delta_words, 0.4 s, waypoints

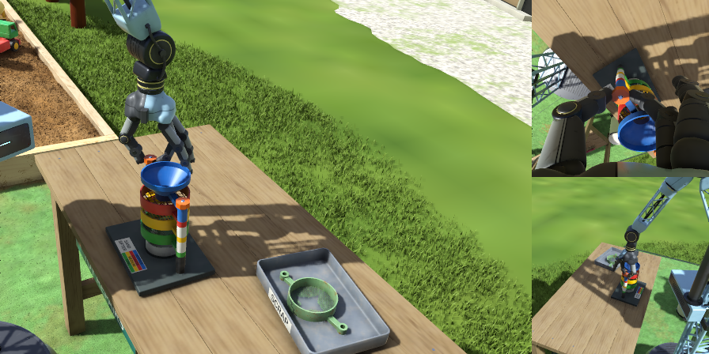R -206 670 1136, 0 100 -1, 100 0 -5, 23, tips 0 -24 175, 30 94 177, 0 22 178, -30 98 175. Base. Camera 1652, 6 52 85, 99 -12 0

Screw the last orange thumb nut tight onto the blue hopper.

R up 2 ccw 1 open 3t500498500i500500500m500501500r500500499 B500500500
